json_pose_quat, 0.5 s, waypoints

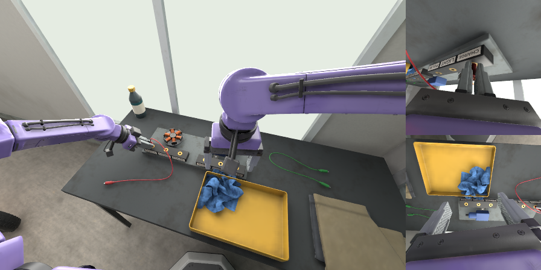R 355 -45 1003, 0 0 -100, 0 100 0, 94. L 565 274 781, 31 -50 -81, 85 52 1, 11. Base. Camera 126 5 1372, 65 4 -76, 7 -100 0
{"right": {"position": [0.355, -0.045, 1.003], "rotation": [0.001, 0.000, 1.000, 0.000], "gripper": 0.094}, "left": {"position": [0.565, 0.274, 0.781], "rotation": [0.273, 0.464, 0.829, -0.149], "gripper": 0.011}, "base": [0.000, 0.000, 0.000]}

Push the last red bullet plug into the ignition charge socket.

{"right": {"position": [0.356, -0.045, 1.003], "rotation": [0.002, 0.000, 1.000, 0.000]}, "left": {"position": [0.563, 0.276, 0.781], "rotation": [0.268, 0.465, 0.831, -0.149], "gripper": 0.028}, "base": [0.000, 0.000, 0.001]}
